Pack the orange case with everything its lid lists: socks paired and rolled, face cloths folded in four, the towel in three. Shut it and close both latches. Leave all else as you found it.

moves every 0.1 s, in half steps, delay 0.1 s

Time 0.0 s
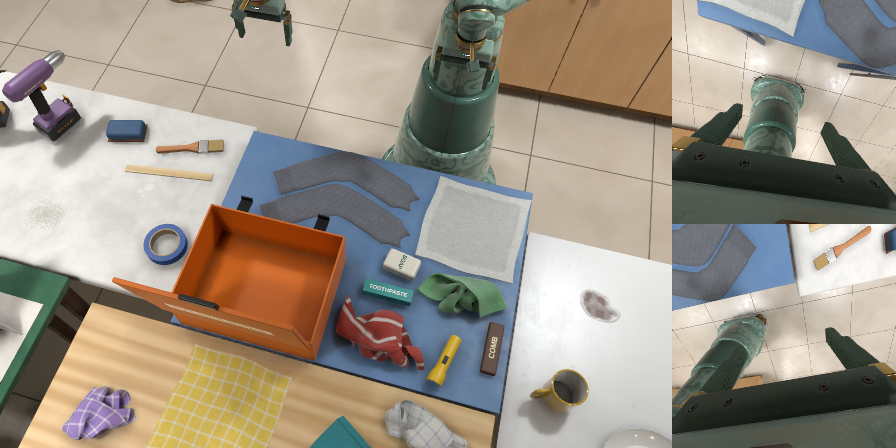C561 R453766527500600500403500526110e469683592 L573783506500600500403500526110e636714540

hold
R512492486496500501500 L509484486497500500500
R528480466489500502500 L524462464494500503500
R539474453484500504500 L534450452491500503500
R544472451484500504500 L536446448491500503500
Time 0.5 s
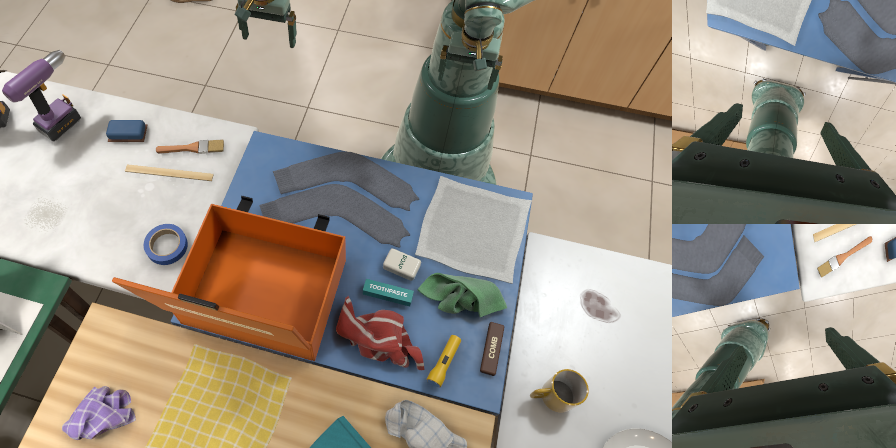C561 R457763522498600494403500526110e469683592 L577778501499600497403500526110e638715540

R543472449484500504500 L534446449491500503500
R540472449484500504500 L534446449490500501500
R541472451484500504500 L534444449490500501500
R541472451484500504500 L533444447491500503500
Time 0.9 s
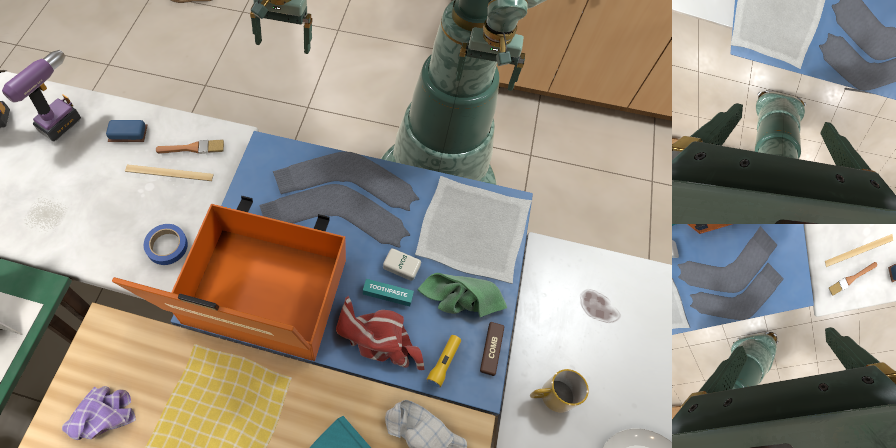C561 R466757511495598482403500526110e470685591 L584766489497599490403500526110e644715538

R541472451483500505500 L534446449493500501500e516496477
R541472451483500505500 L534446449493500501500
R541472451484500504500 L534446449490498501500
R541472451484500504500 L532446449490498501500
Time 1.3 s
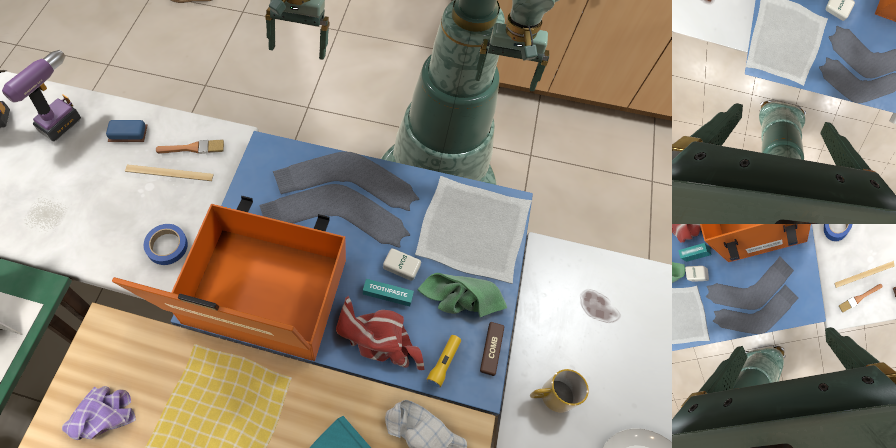C561 R475751500492595470403500526110e473689588 L592753477495599484403500526110e647714534

R541470451484500504500 L532446449491500503500
R541470451484500504500 L534446449491500503500
R541470451483500505500 L534446449490500501500
R541472451483500505500 L534446449490500501500
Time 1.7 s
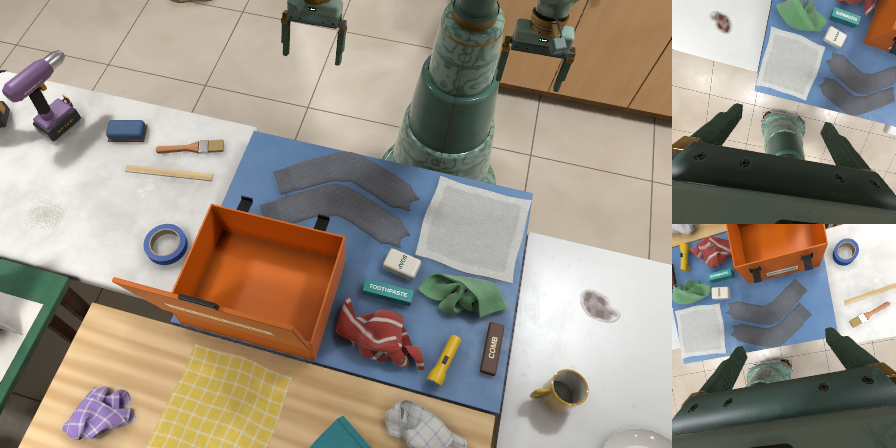C561 R484744488489590459403500526110e477693583 L599741466494597477403500526110e649713529

R541472451484498504500 L533444450491500503500
R540472452484498504500 L533444450491500503500e511484465
R530478464489500502500 L525460463
R513490485 L510484485497500500500
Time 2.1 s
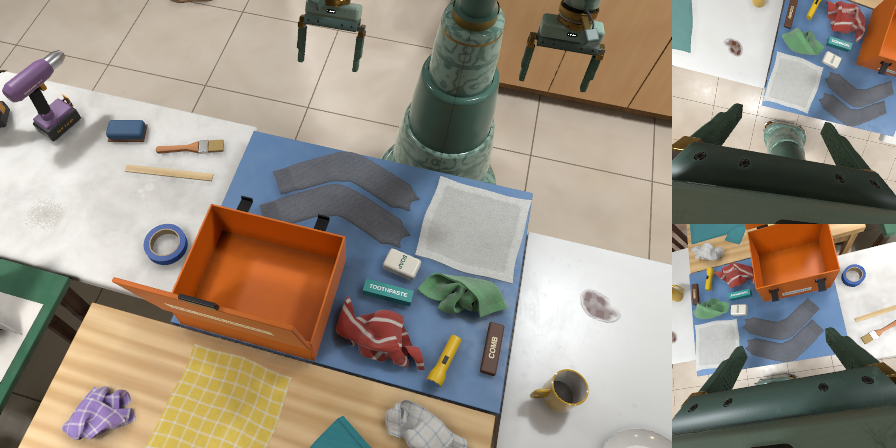C561 R493738478486585449403500526110e482698577 L607729455492595471403500526110e651710522

R501496499497500500500
hold
hold
hold
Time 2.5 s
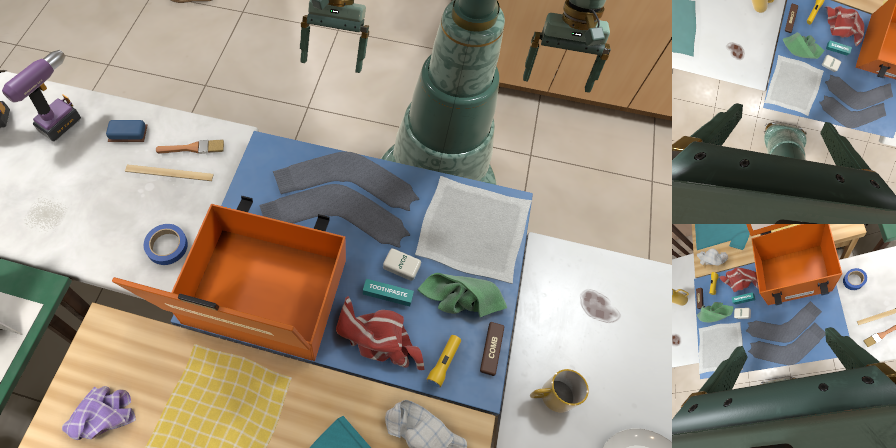C561 R494737477486584447403500526110e483698576 L607728454492595470403500526110e652709520

hold
B503502500
B507504500
R501500499 B511507500
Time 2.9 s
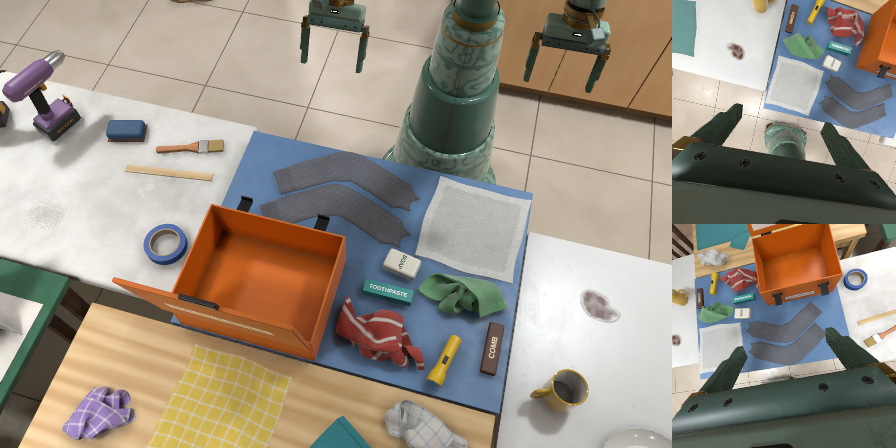C561 R494737476486584447403500526110e483698575 L607728453492595470403500526110e652709520

B514510500
B518512500
B521514500
B524516500
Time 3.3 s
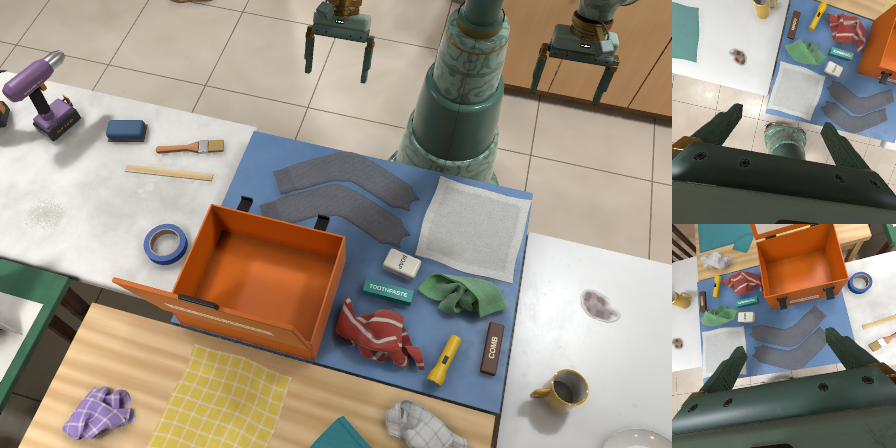C561 R497737468486584447403500526110e486698568 L610728445492595470403500526110e654709513

B526517500
B528518500
L501500499 B529518500
B529518499
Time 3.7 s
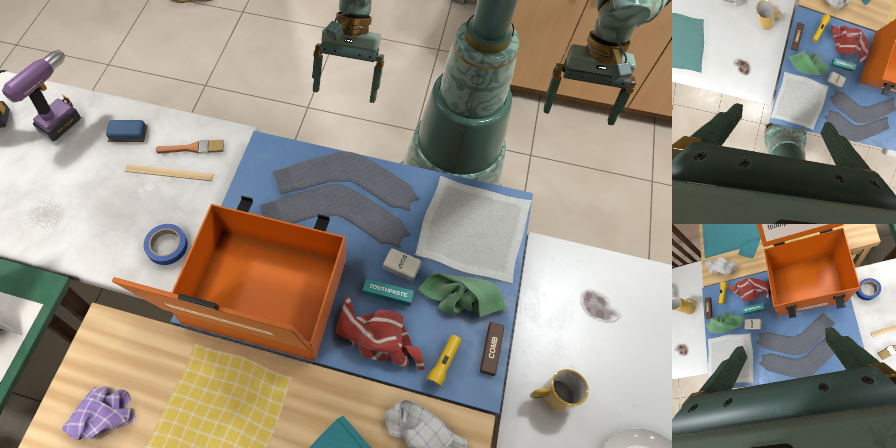C561 R502738454486584447403500526110e490698555 L614728432492595470403500526110e659709500

B528519499
B527518500
B525516500
B523515500
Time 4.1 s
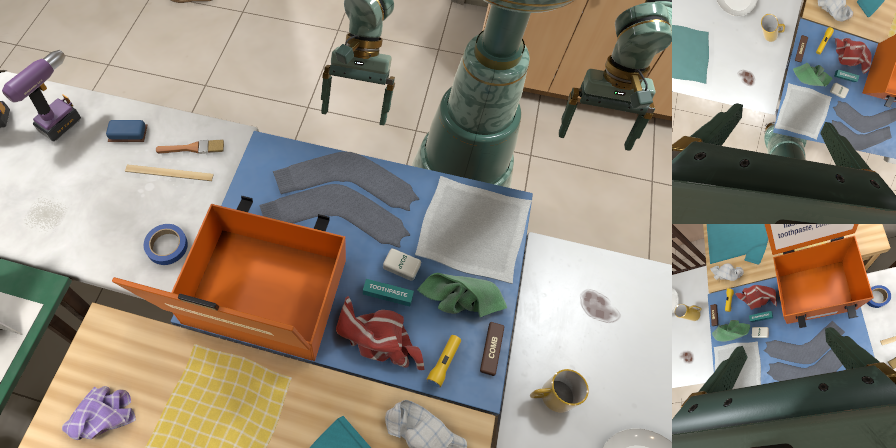C561 R506738440486584447403500526110e495698541 L619729417492595470403500526110e663709486

B520513500
B517511500
B513508500
B509506500
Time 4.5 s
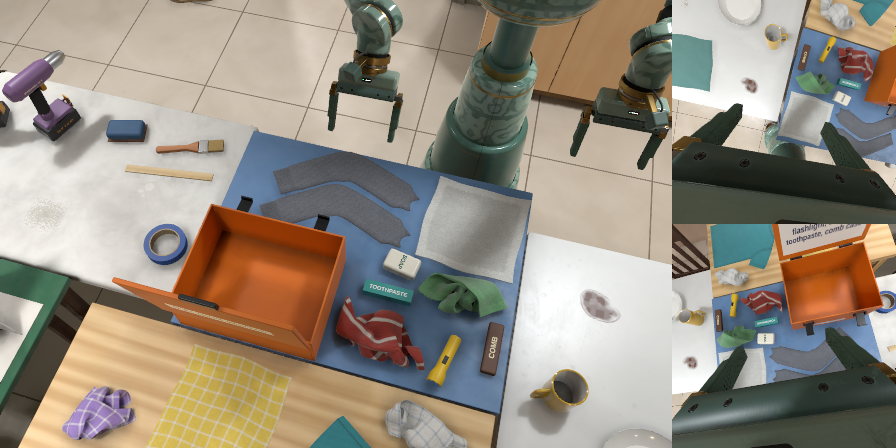C561 R509738430486584447403500526110e498698530 L622729407492595470403500526110e667709475

hold
hold
hold
hold
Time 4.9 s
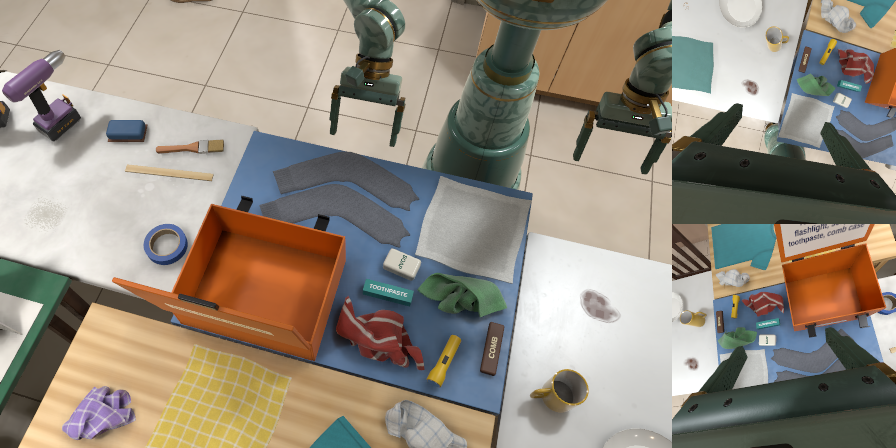C561 R510738429486584447403500526110e499698528 L623729406492595470403500526110e668709472

hold
hold
hold
hold
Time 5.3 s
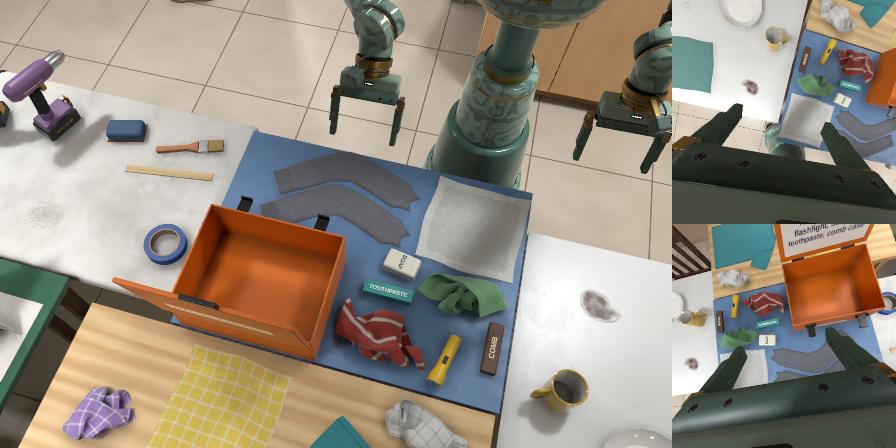C561 R510738429486584447403500526110e499698528 L623729406492595470403500526110e668709473

hold
R500500500
R500506500e501508501 L500506500e500508500
R500514500e501518501 L500516500e500516500
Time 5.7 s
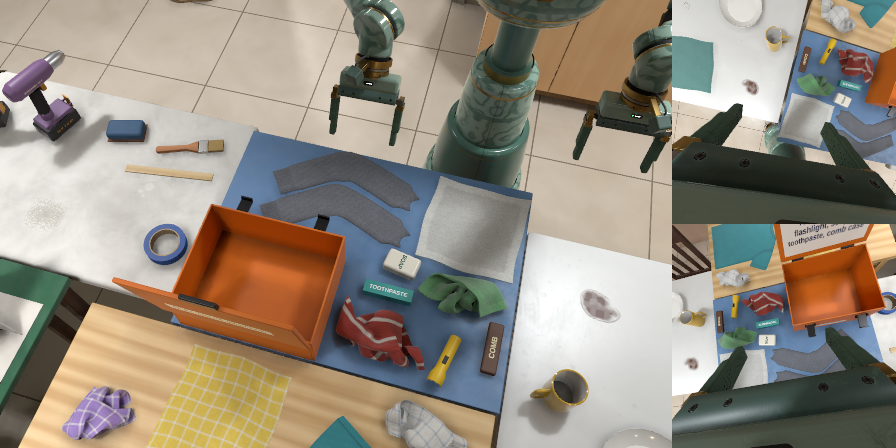C561 R510738429486584447403500526110e499698528 L623729406492595470403500526110e668709473

R501522501e503526500 L501524501e500524500
R501528501e503532500 L501528501e500530500
R501536501e503538500 L500534500e500536500
R500542500e503542500 L500542500e500540500
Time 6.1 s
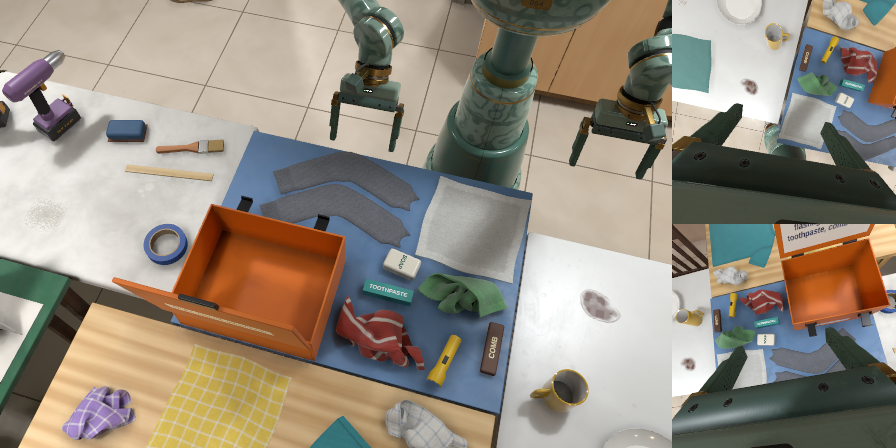C561 R510744429486584447403500526110e499704528 L623735406492595470403500526110e668714473

R500548500e504544502 L500550500e504542502
R500550500e504544502 L500550500e504540502
R501542501e503542500 L501540501e503540500
R501538501e500542500 L501536501e500540500
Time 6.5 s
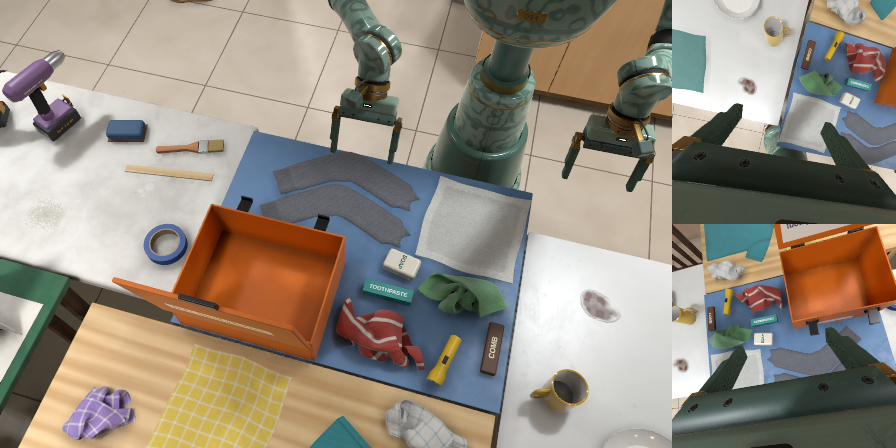C561 R510754429486584447403500526110e500713528 L623745406492595470403500526110e668723473

R500538500e500540500 L500538500e499540499
R500540500e500540500 L500540500e500540500
R500540500e501542501 L500540500e500540500
R501538501e501542501 L500538500e499540499
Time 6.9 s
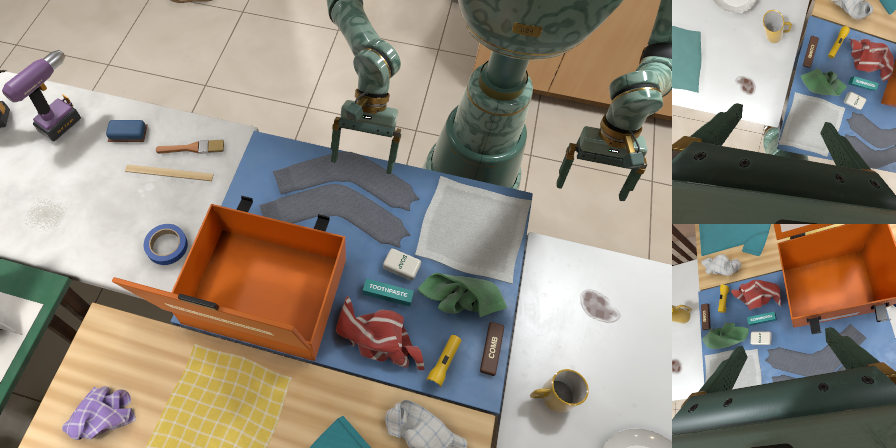C561 R510763429486584447403500526110e500722528 L623754406492595470403500526110e668732473

R500538503e500542500 L501540501e500540500
R499538501e500540500 L501538501e500542500
R500540500e500542500 L500540500e500542500
R500540500e501542499 L499540501e499542499
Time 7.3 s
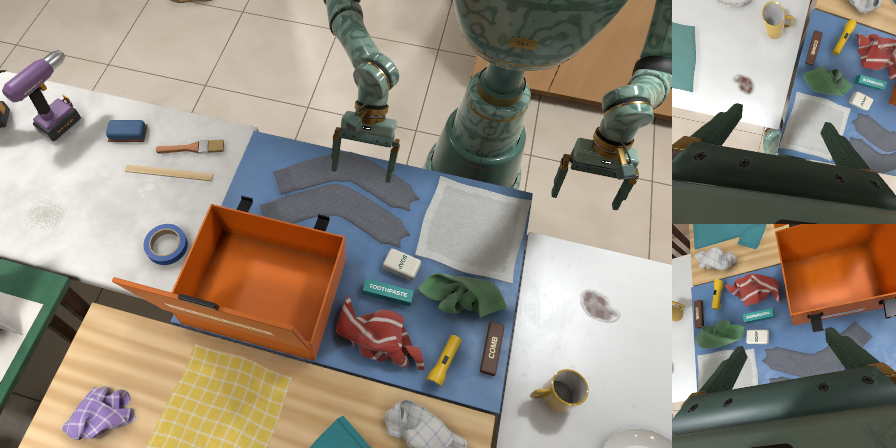C561 R510772429486584447403500526110e501732528 L623763406492595470403500526110e669741473

R500542500e501542499 L499542501e500542500
R500540500e500542500 L500540500e500542500
R500540500e500542500 L501542501e500542500
R501538501e500542500 L501540501e499542499
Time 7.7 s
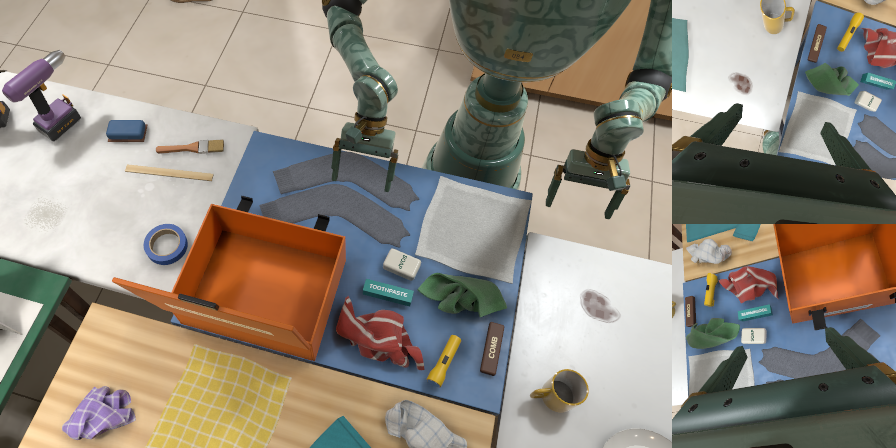C561 R510782429486584447403500526110e501741528 L623773406492595470403500526110e668751473

R501540501e500542500 L500540500e499542499
R500540500e501542499 L500538500e499542499
R500540500e501542499 L500538500e499542499
R500540500e500542500 L500540500e499542499
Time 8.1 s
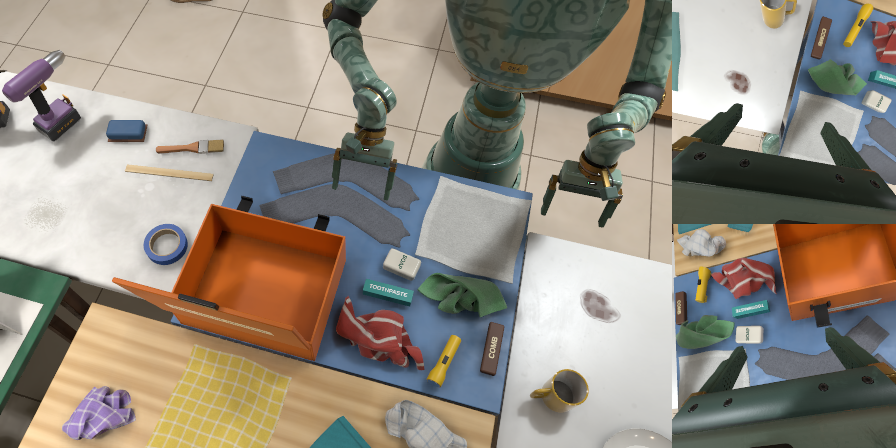C561 R510791429486584447403500526110e501751528 L623782406492595470403500526110e668760473

R500540500e500542500 L500540500e499542499
R501540501e500542500 L501540501e499542499
R501538501e499542499 L501538501e497542500
R500538500e499542499 L500540500e497542500
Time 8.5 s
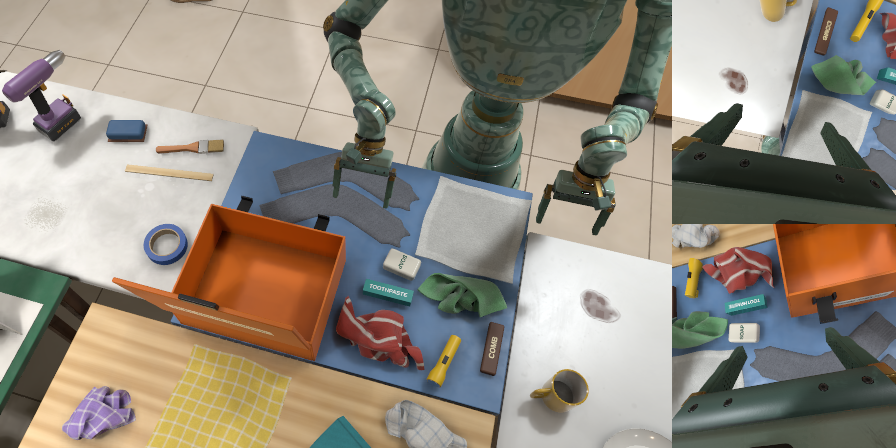C561 R510800429486584447403500526110e501760528 L623791406492595470403500526110e668770473

R500538500e499542499 L500538500e499542499
R500542500e500542500 L500540500e500542497
R500540500e500542500 L500540500e499542499
R500538500e500542500 L501540501e499542499
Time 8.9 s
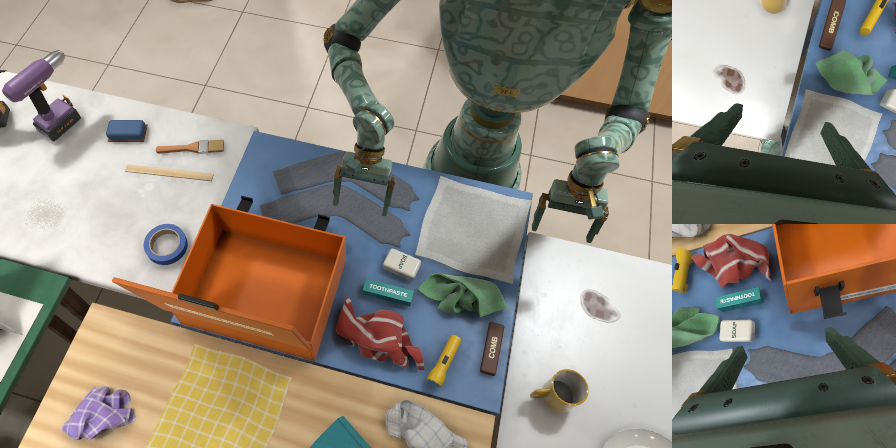C561 R510809429486584447403500526110e501770528 L623800406492595470403500526110e668779472

R501534501e499542499 L501536501e496542498
R501530501e499542499 L500530500e492542497
R500522500e499534499 L500520500e490536495
R499514501e499520499 L500512500e496522498
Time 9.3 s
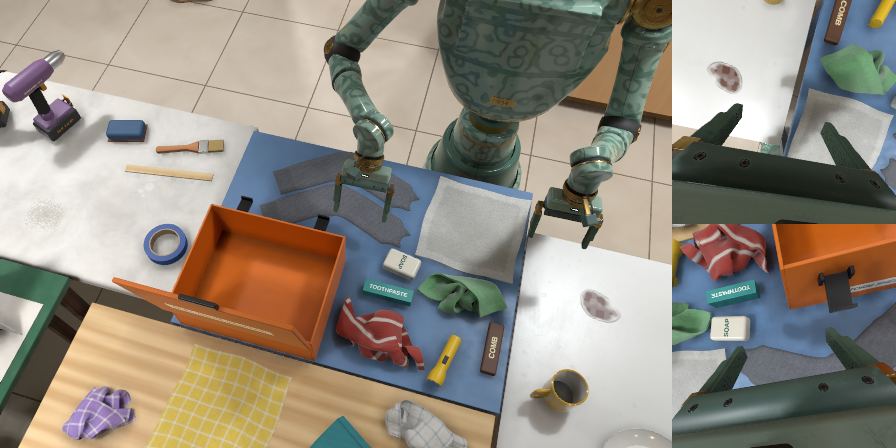C561 R510816429486584447403500526110e500779528 L623807406492595470403500526110e667789472

Re500508500 L499506501
hold
hold
hold
R513504496504488502495 L494506500501512499495
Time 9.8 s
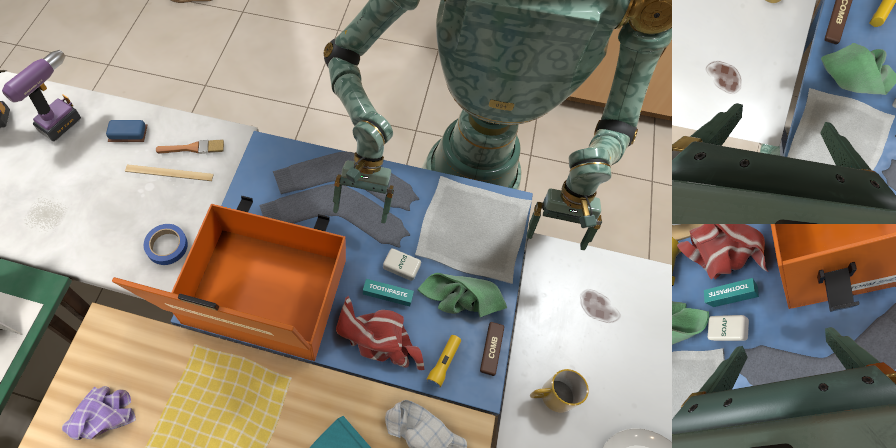C561 R510817429486584447403500526110e500782528 L623808406492595470403500526110e666792472

R527506494508474506489 L486510499503524494489
R530504491510470507500 L485512498503528494500
R529506493511470506495 L485510498503526494495
R530506494511470506500 L486510499503526494500
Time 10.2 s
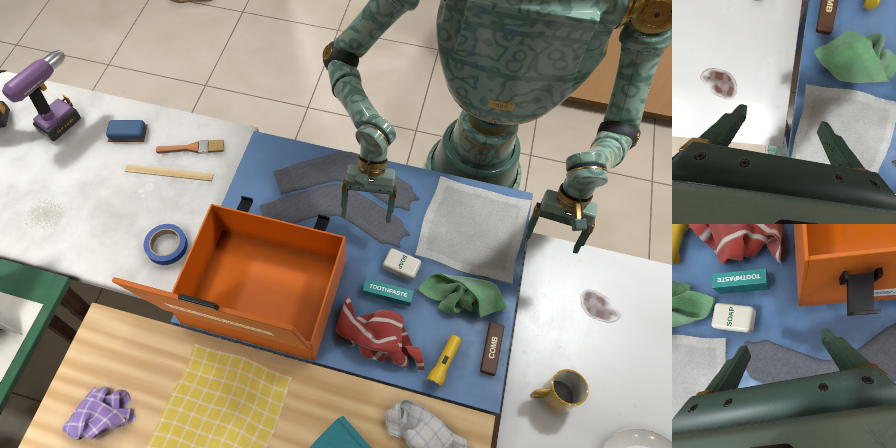C561 R514818428491586450401496511099e499781525 L620810406491596473408502540099e667791469

R528504495510472505495 L485510498503528494495
R527504494510472505500 L485510498504528496500
R529504493510470507495 L485510498504528496495
R530504494510470507500 L483510499503526494500
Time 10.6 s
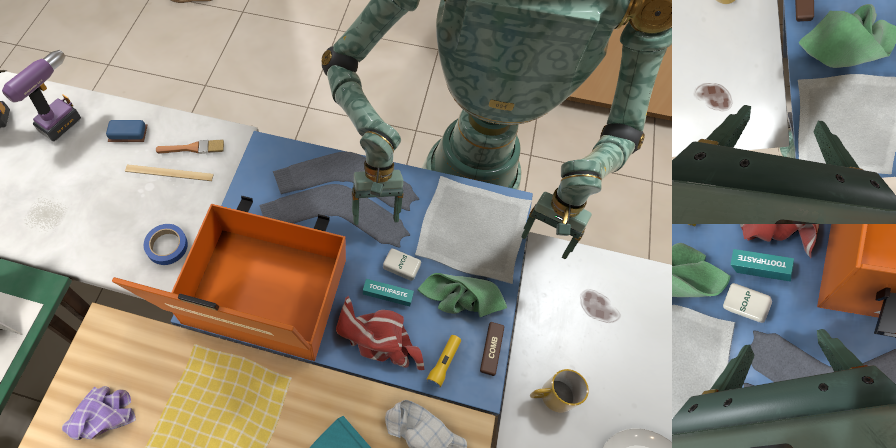C561 R520820426498590456401492488089e499780519 L617813405490597478419505558089e668789465

R530504494510472505494 L484510501503526494494
R527504494510472505500 L486510499503528494500
R527506494511470506495 L486510497503526494495
R528504495510470507500 L485510498504526496500
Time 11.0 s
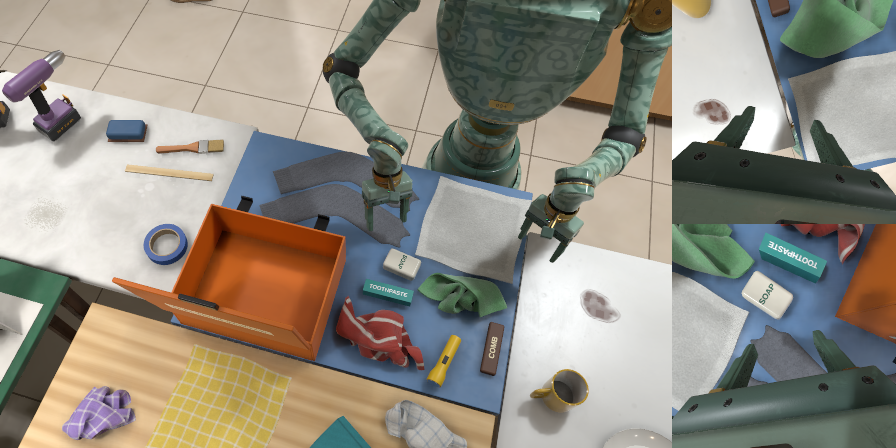C561 R527821425502593463407488465078e500779513 L613815405490598483433506574078e667787462

R527504494508472506495 L484510501504528496495
R527504494510472505500 L486510499502528496500
R528504495511470506494 L485510498502526496494
R528504495510470507500 L485510498503526494500
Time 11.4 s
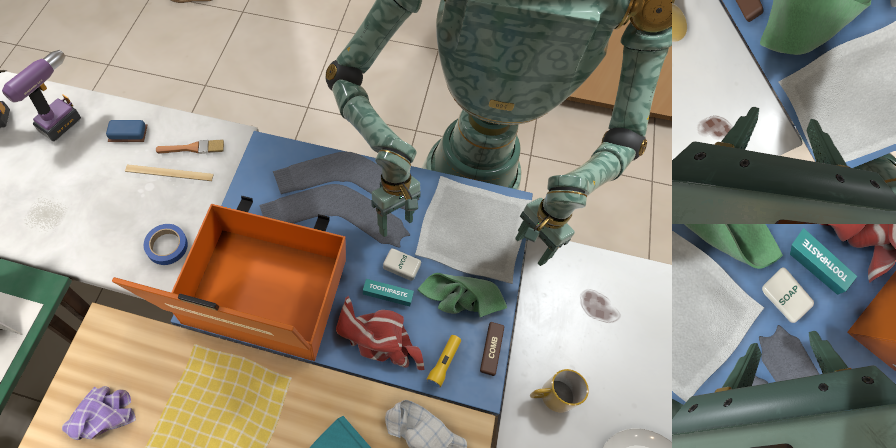C561 R533822423505595471418488444068e502778506 L610817405490599487451506587068e665785459

R527504494510472505495 L486510499503528494495
R526504495510472505500 L486510499503528494500
R526504495510472507495 L485508498504526496495
R527504494510470507500 L485508498504526496500
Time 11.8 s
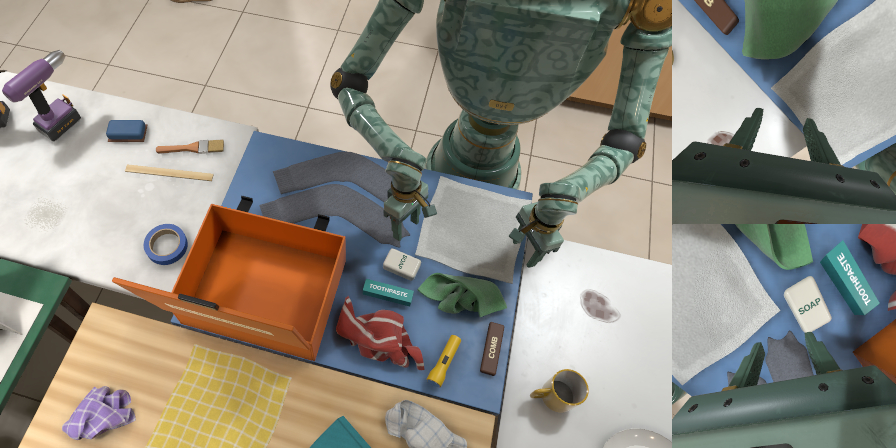C561 R539823422507598480434489426057e505777499 L606820404493599492470506595057e663783455

R527504494511470506495 L486510499503528494495
R526504495511472506500 L486510499503526494500
R526502495508472506494 L486508499503526494494
R526502495508472506500 L486510499503528494500
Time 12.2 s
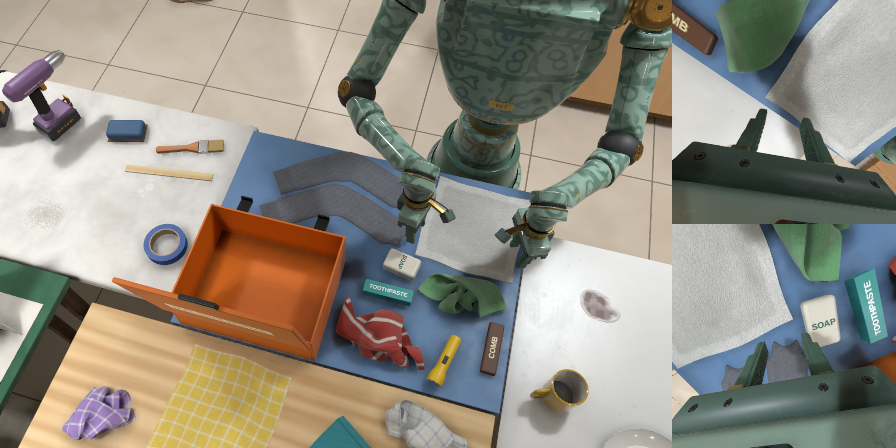C561 R545824421505599489453493412047e510775491 L603822404495600496491503600047e660781452

R526504495511470506495 L485510498502528496495
R526504492511470506500 L485510498502526496500
R524504494508474506500 L487508498503524494500
R514500498504484504500 L493504501503516497500
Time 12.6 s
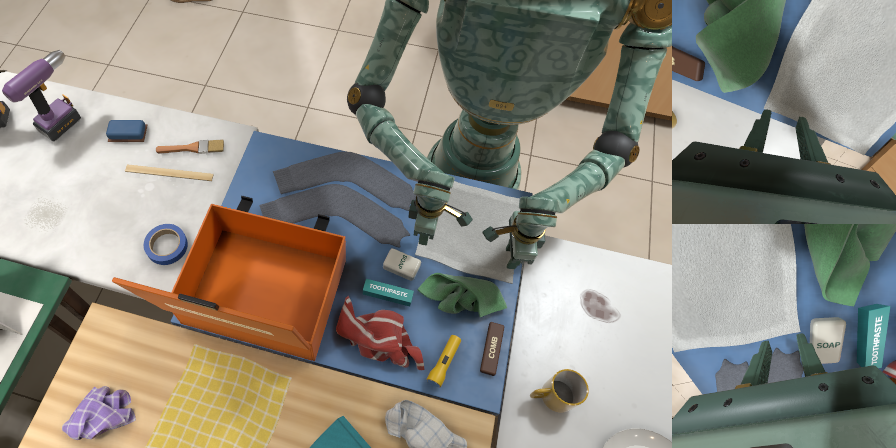C561 R551825419502600498474498403036e515773484 L600825403499600499512501599036e656779450

L499500501
hold
hold
R502524496 L500524497
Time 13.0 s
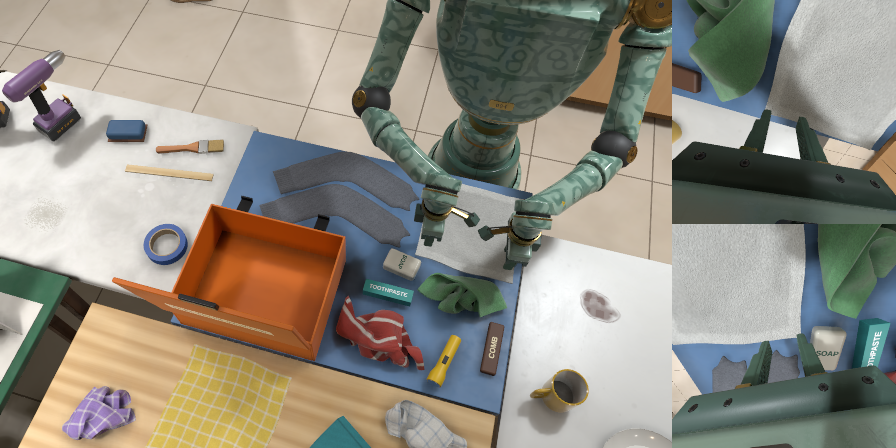C561 R552825419500600500481500402036e517773482 L599825403500600500519500598036e654778449

R502548493 L499548496
R503556494 L499556496
R502552496 L499552496
R500536497 L500534497
